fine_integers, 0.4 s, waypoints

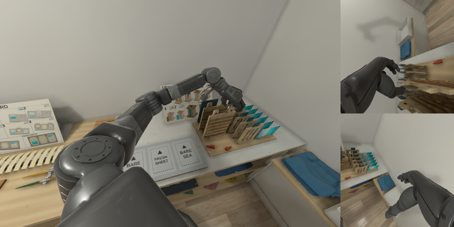R 462 -226 630, 0 0 -100, 100 0 0, 96, tips 15 -12 123, 21 106 124, 4 106 125, -13 107 122, -28 104 102. L 621 175 291, 51 -5 -86, -6 99 -9, 46, tips 15 -16 124, 24 -77 125, 6 -77 125, -10 -41 66, -21 -39 60. Base. Head 46 42. Camera 51 60 671, 52 53 -67, 72 -70 0
46180,-22626,62960,-22190,-22237,19,9600,1498,-1204,12306,2110,10565,12424,396,10633,12532,-1253,10669,12163,-2814,10436,10223,62140,17527,29127,-1174,26045,-996,4572,1521,-1636,12435,2374,-7733,12542,596,-7684,12530,-976,-4055,6620,-2147,-3893,5971,0,0,0,7977,7280

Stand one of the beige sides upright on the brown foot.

46180,-22645,62960,-22187,-22235,23,9600,1492,-1200,12307,2112,10562,12425,393,10631,12533,-1256,10666,12164,-2816,10434,10224,61955,19837,26367,5716,26427,-1384,4640,1531,-1572,12450,2372,-7693,12551,595,-7701,12535,-984,-4086,6629,-2113,-3879,5949,20,-16,-1,7954,7280
